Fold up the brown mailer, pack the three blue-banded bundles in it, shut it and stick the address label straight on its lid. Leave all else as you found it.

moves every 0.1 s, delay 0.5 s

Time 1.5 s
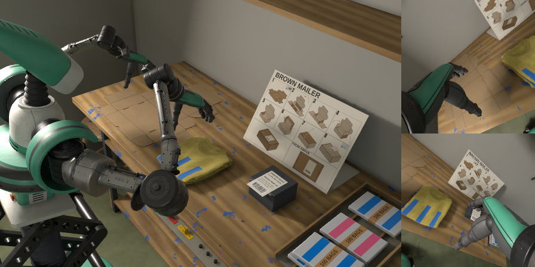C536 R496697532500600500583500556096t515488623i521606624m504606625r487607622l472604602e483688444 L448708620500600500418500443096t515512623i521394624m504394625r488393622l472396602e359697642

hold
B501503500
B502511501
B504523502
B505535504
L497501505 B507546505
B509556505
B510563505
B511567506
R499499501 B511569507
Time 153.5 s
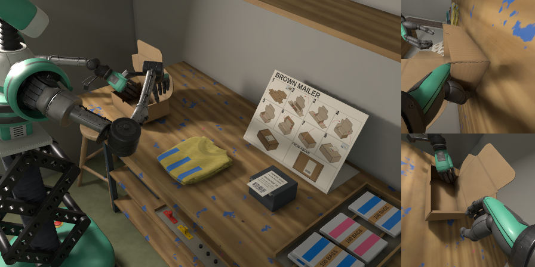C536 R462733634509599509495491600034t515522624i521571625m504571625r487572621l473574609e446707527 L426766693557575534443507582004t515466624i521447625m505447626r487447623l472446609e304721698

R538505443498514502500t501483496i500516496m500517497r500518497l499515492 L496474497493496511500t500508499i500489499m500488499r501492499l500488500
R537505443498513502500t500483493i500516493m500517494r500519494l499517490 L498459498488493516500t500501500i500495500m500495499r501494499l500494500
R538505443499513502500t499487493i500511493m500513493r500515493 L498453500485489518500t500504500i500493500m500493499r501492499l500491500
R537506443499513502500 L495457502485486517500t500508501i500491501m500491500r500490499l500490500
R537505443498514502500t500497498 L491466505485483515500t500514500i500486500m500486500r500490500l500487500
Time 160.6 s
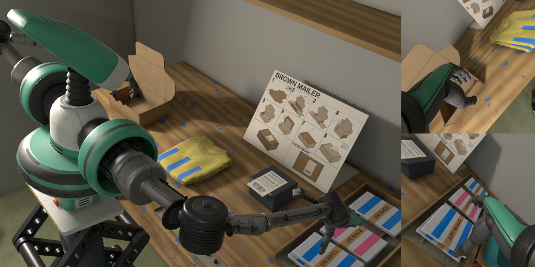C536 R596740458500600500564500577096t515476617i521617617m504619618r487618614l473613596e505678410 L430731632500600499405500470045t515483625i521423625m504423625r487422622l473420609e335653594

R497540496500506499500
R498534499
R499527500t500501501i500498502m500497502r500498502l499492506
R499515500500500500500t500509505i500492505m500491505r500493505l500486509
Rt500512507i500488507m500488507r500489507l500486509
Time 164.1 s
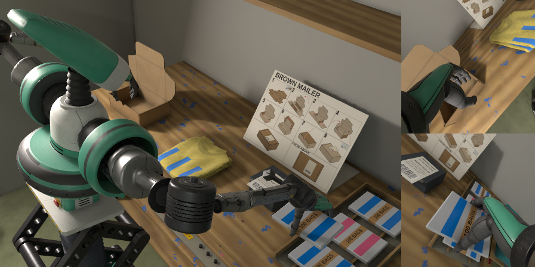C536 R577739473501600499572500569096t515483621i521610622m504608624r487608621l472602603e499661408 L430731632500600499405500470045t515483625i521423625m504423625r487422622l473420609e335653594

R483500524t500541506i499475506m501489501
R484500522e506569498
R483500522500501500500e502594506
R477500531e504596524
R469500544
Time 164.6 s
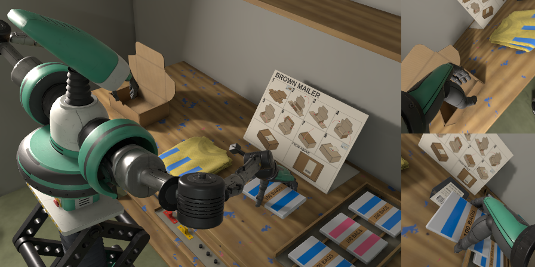C536 R557739501500600500573500569096t515483621i521610622m504608624r487608621l472602603e505664411 L430731632500600499405500470045t515483625i521423625m504423625r487422622l473420609e335653594

R462498554
R458499557500500500500
R457499559
R457499559
R456499557
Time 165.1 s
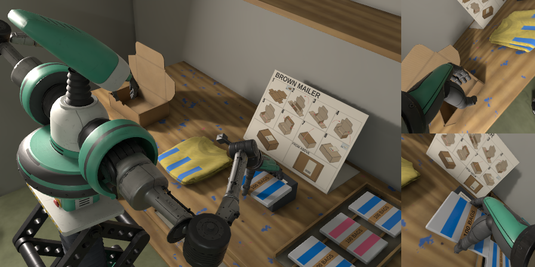C536 R549740513500600500574500568096t515482621i521610622m504608624r487608621l472602603e507699414 L430731632500600499405500470045t515483625i521423625m504423625r487422622l473420609e336653594

R453499555
R452500554
R452499554t501540506i499475506r500495501
R452499553
R452499553e483499561
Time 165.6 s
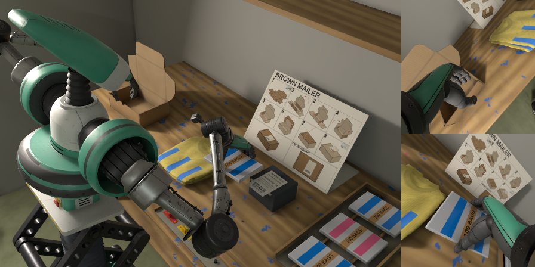C536 R529739540500600500574500567096t515482621i521610622m504608624r487608621l472602603e513723445 L430731632500600499405500470045t515483625i521423625m504423625r487422622l473420609e335653594

R451500553e487487558
R452500553e492475556
R453500553e486475554
R453500552e479475553
R463499540e482479539
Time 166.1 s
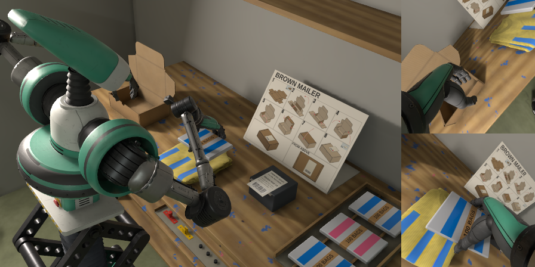C536 R506740568500600500574500567096t515482621i521610622m504608624r487607621l472602603e509730478 L430731632500600499405500470045t515483625i521423625m504423625r487422622l473420609e335653594

R481499520e492487519
Rt500539506r500491502
hold
hold
hold
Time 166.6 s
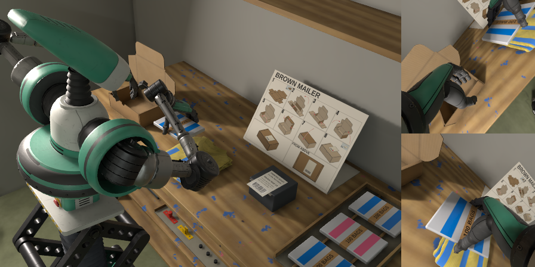C536 R483740594501600500574500567096t515482621i521610622m504607624r487607621l472602603e502720507 L430732632500600499405500470045t515483625i521423625m504423625r487422622l473420609e336653594

hold
R500499501
hold
hold
hold
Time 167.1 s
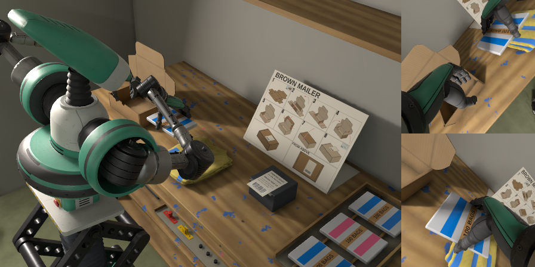C536 R478740599500600500574500567096t515482621i521610622m504607624r487607621l472602603e500717511 L430731632500600499405500470045t515483625i521423625m504423625r487422622l473420609e336653594

hold
Rt499539506i499474505m501490501 B500504500
B500512500
B500521500
B500528500
Rt498540506i499477505 B500535499
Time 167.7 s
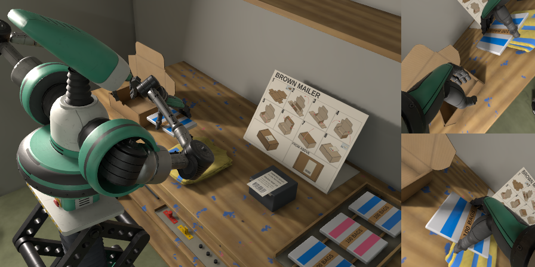C536 R478740600500600500574500567096t515482621i521610622m504607624r487607621l472602603e499717512 L430731632500600499405500470045t515483625i521423625m504423625r487422622l473420609e335653594

B500542499
B500548499
B500552500
B500555499
B500557499
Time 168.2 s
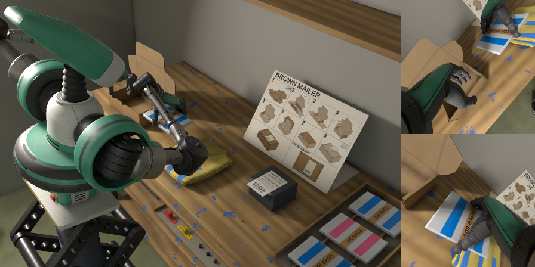C536 R473740607500600500574500567096t515481621i521608623m504607624r487606621l472602603e495717517 L424731639500600499405500470045t515483625i521423625m504423625r487422622l473420609e331653599

B500558499
B500558500
B500556500
B500553500
B500549499
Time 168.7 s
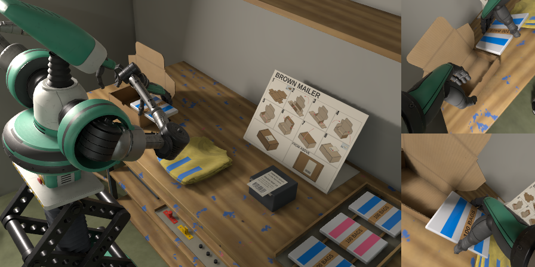C536 R458740626500600500574500567096t515482621i521608623m504607624r487606621l472602603e481717536 L409731659500600499405500470045t515483625i521423625m504423625r487422622l473420609e317653618

B500544499
Rt499539506 B500538499
B500531500
B500524500
B500515500
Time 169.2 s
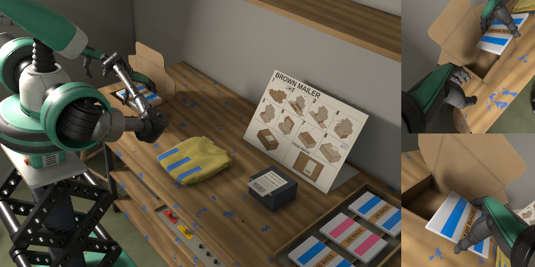C536 R441741649500600500574500567096t515482621i521608623m504607624r487606621l472602603e463717558 L392732681500600499405500470045t515483625i521423625m504423625r487422622l473420609e300653641

B499507500
hold
hold
hold
hold
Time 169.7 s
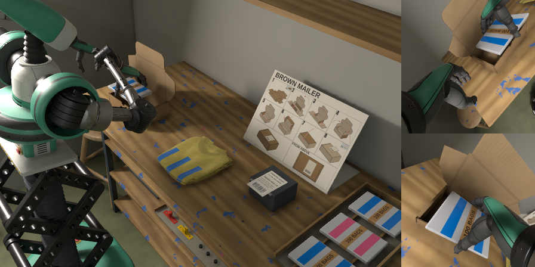C536 R431741662500600500575500567096t515482621i521608623m504607624r487606621l472602603e452717572 L382732694500600498405500470045t515483625i521423625m504423625r487422622l473420609e289653655

hold
R505500502507500492500e510493496
R511501503513501485500e515491492
R515505506516501482500e514494491
R515510508514500485500
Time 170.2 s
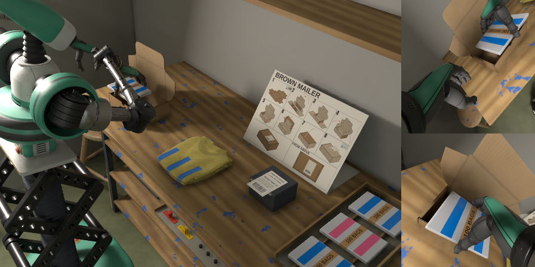C536 R431740661500600500575500567096t515482621i521608623m504607624r487606621l472602603e451717573 L382731694500600499405500470045t515483625i521423625m504423625r487422622l473420609e288653656

R511519508509500490500
R507525505504500495500
R502530503500500500500
R500530501497500503500
R499531500495500506500t500538506m500490501e495507498
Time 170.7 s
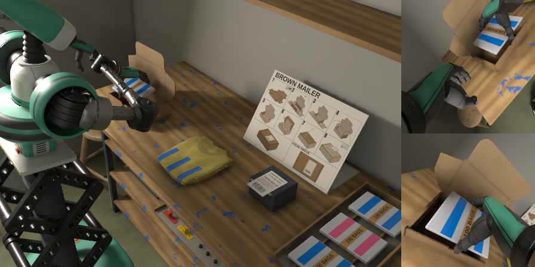C536 R436742664519597517573475564096t515482621i521608623m504607624r487606621l472602603e455715571 L382731694500600499405500470045t515483625i521423625m504423625r487422622l473420609e287653656

R499530499494500507500e496505499
R500526499494500507500
R500522500495500506500t500528506i500483504m500493501r501494502l500499501
R500513500496500505500t500509503i500494502m500498500r500498501l500500501
R500506500t500499500i500501500m500501500r500501500l500501500
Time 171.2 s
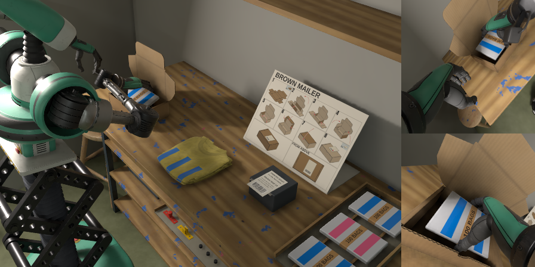C536 R438756667523595519572470563096t515482621i521608623m504607624r487606621l472602603e454719568 L382731694500600499405500470045t515483625i521423625m504423625r487422622l473420609e287653656

R500502499499500501500t500499499i500501499m500501499r500501500l500502499
Rt499498498i500500499m500502498r500502499
Rt499497498i500501499m500503498r500502499l500504497
Ri500501499l500502498
Rt500496498m500505499
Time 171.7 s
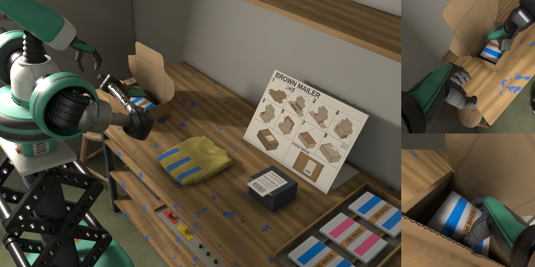C536 R438767666512599511574484565096t515481620i521609622m504608624r487607621l472601604e452722568 L382731694500600499405500470045t515483625i521423625m504423625r487422622l473420609e288653656

Rt501495498i500499501l499503498
Rm500506498l499503498
Rt502494497
Rm500507498
R500497499502500498500t502493497
R498490498506500494500t502495498r501502499l499507495
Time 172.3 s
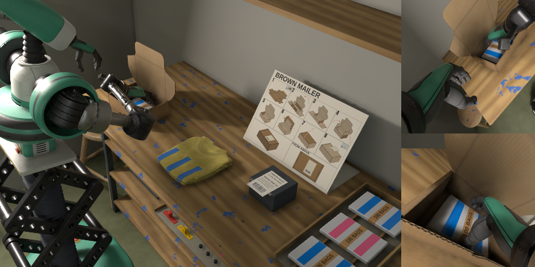C536 R438767666512599510574484565096t514481620i521611621m504607623r487610620l473603603e452722568 L382731694500600499405500470045t515483625i521423625m504423625r487422622l473420609e288653656

R498477499508500492500t501505501i500496501m500501500
R499462499506500493500t500514504i500492503m500497501e507489503
R500453497t499519504i500488503m500494501r500494502l499499501e509484504
R500451493499500500500t500516504i500493502r500500499l499503498e510483503
R506459480496500504500t500506501i500499500m500499500r500502499l500503498e515488493
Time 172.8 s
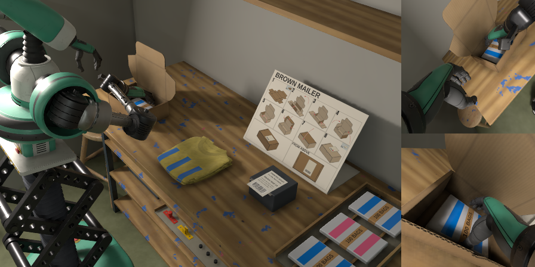C536 R438767666512599511574484565096t515481619i521610622m504608623r487610620l473603603e452722568 L382731694500600499405500470045t515483625i521423625m504423625r487422622l473420609e288653656

R516471463494500507500t499492498i500509497m500506498r500507497l500504497e523494477
R527485450493500508500t499481494i500516493m500511495r500507496l500505496e529499460
R536493443492500508500t497479493i500515493m500511495r500506496e529500449
R541498441492500508500e527499442
R542499441493500507500t499494497l500504497e524496437
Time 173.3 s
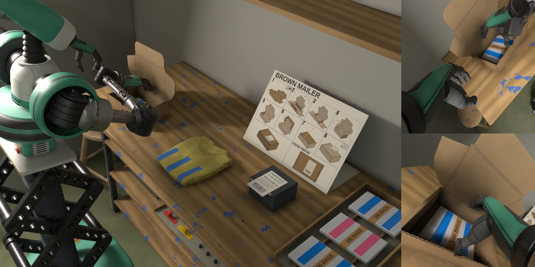C536 R438749665521596518572472564090t515497623i521599625m504605623r488608620l472605602e456717568 L382731694500600499405500470045t515483625i521423625m504423625r487422622l473420609e287653656

R542500442494500507500t502498499e519493435
R543500442494501506500t505499500l499504497e514489433
R544500442495501504500t503499500l499504497
R544500443t502499500
R544501444t503499499
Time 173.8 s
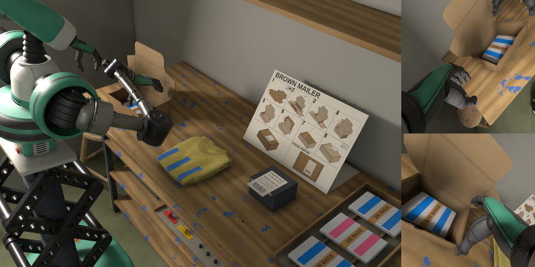C536 R450740641509599508574489566096t513478617i521616618m504617618r488618615l473609599e468715549 L382731694500600499405500470045t515483625i521423625m504423625r487422622l473420609e287653656

R545501444500501500500t498500499
R545500444t498500499
R545500443
R544500443
R545500444499501500500
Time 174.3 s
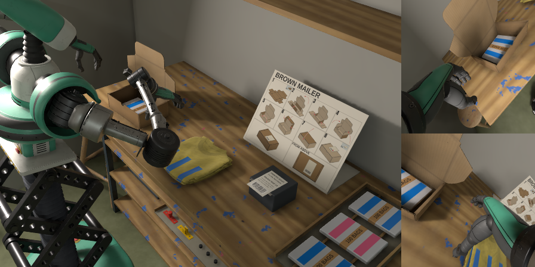C536 R471740612500600500575500566096t516476617i521617617m504618618r488619614l472615594e474710515 L382731694500600499405500470045t515483625i521423625m504423625r487422622l473420609e287653656

R545500444
R545500444500501500500
R544501443500501500500
R544501443500502500500
R544501444e485484490
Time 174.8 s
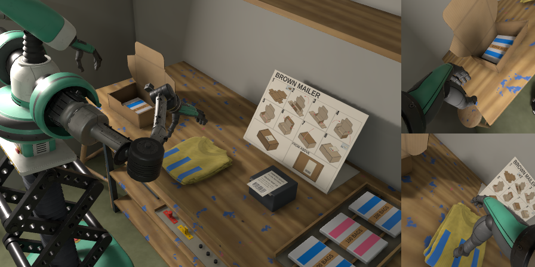C536 R492740584500600500576500566096t515476616i521617617m504618618r488619614l472615594e465693483 L382731694500600499405500470045t515483625i521423625m504423625r487422622l473420609e287653656

R545500444e488490492
R545500444e494496496
R545500443499501500500e496499497
R543501444
R543502445
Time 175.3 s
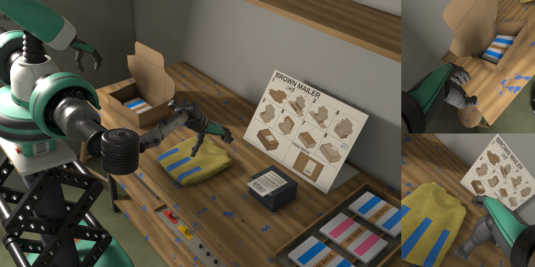C536 R514740556500600500577500564096t515476616i521617617m504618618r488619614l472615594e453675469 L382731694500600499405500470045t515483625i521423625m504423625r487422622l473420609e288653656

R535500456500501499500
R518500477
hold
R499500500
hold
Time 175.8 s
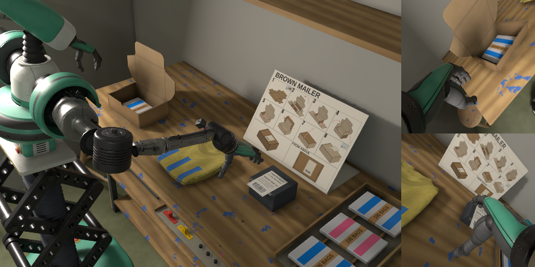C536 R536740528499600500578500563096t515476616i521617617m504618618r488619614l472615594e451674467 L382731694500600499405500470045t515483625i521423625m504423625r487422622l473420609e288653656

R500500500
B500499500
B500495500
B500488500
B500479500
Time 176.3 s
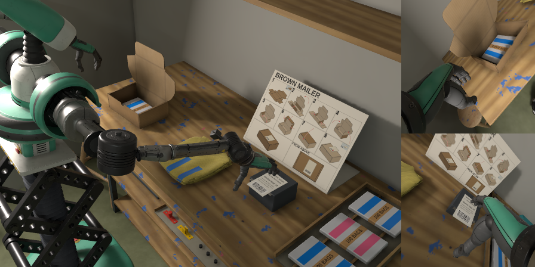C536 R545740516500600500578500562096t515476616i521617617m504618618r488619614l472615594e452676468 L382731694500600499405500470045t515483625i521423625m504423625r487422622l473420609e288653656

B500469500
B500461500
B500454501
B499449501
B499444501
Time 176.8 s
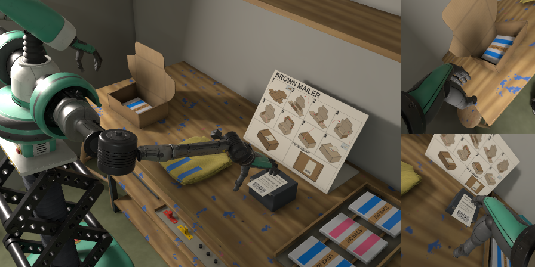C536 R546740515500600500578500562096t515476616i521617617m504618618r488619614l472615594e454676467 L383732693500600498405500470045t515483625i521423625m504423625r487422622l473420609e289653655

B499441500
B500439500
B500439500
B500440501
B500444501
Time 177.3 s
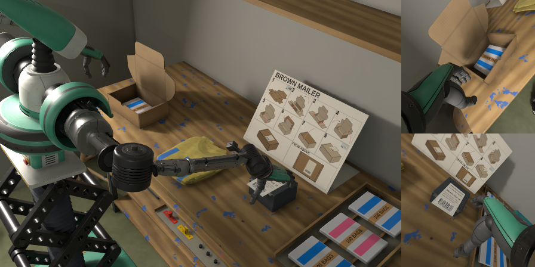C536 R558740499500600500578500562096t515476616i521617617m504618618r488619614l472615594e466676451 L395732677500600499405500470045t515483625i521423625m504423625r487422622l473420609e300653639

B500448500
B499454500
B499460500
B500468501
B500476500
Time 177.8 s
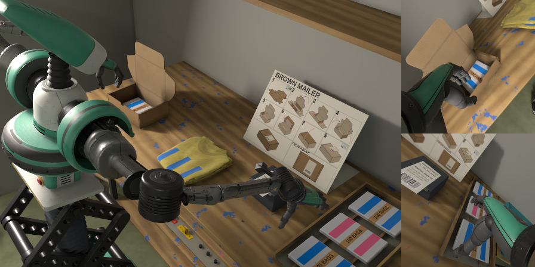C536 R577741475500600500578500563096t515476616i521617617m504618618r488619614l472615594e484676427 L413731653500600499405500470045t515483625i521423625m504423625r487422622l473420609e319653615

B500485500
hold
hold
hold
hold
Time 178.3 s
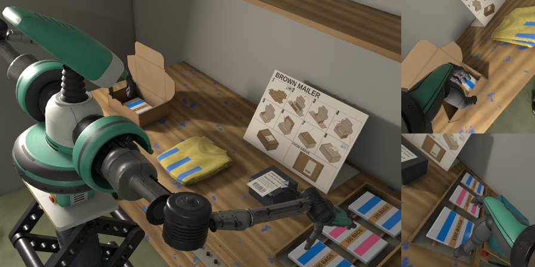C536 R590741458500600500578500563096t515476616i521617617m504618618r488619614l472615594e497676410 L426731635500600499405500470045t515483625i521423625m504423625r487422622l473420609e332653597

hold
hold
hold
hold
R497514501500499500500
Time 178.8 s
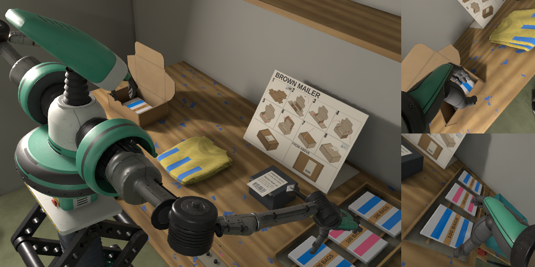C536 R592740455500600500578500563096t515476616i521617617m504618618r488619614l472615594e500676407 L428732633500600499405500470045t515483625i521423625m504423625r487422622l473420609e334653594

R496530500500498500500
R495540500
R496538499500498500500
R497535500
R498531500
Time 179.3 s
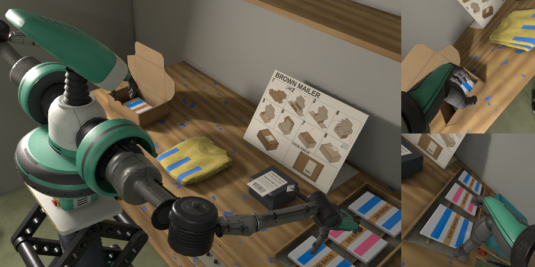C536 R592740455500600500578500563096t515476616i521617617m504618618r488619614l472615594e500676407 L428731632500600499405500470045t515483625i521423625m504423625r487422622l473420609e334653594

R499526501
R500521500t500501501i500497502m500498502r500497502l500497502
R500512500t500508505i500492505m500492505r500492505l500492506
Rt500512507i500488507m500488507r500488507l500489508
Ri500492505m500488505r500488505l500490507
